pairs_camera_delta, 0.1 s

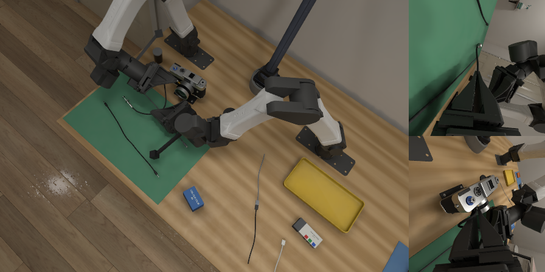R -100 -182 959, 76 49 42, 40 16 -90, 6. L -163 -73 964, -64 -58 51, -21 -51 -83, 3. Camera 911, 5 -39 -92

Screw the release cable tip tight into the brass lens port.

R: position x=+0 y=+0 z=+1 rotation rx=+9.4 ry=+9.6 rz=+6.1 grip=-6 | L: position x=+0 y=+0 z=+0 grip=-3
